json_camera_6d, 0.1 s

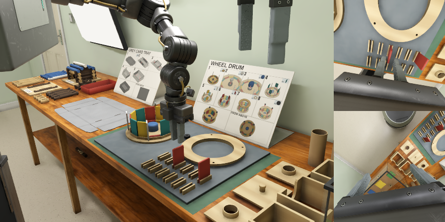R 140 -96 458, 6 93 35, -10 -35 93, 110. L 35 88 989, 5 93 36, 64 24 -73, 22. Base. Camera 552, -6 -93 -35
{"right": {"position": [0.140, -0.096, 0.458], "rotation": [-0.993, 0.095, -0.074, -0.103, -0.347, 0.932], "gripper": 0.110}, "left": {"position": [0.035, 0.088, 0.989], "rotation": [0.769, -0.267, 0.581, 0.637, 0.242, -0.732], "gripper": 0.022}, "base": [0.000, 0.000, 0.000]}

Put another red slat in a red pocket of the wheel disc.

{"right": {"position": [0.139, -0.097, 0.459], "rotation": [-0.993, 0.095, -0.074, -0.102, -0.346, 0.933], "gripper": 0.110}, "left": {"position": [0.036, 0.095, 0.992], "rotation": [0.770, -0.271, 0.577, 0.635, 0.239, -0.735], "gripper": 0.022}, "base": [0.000, 0.000, 0.000]}
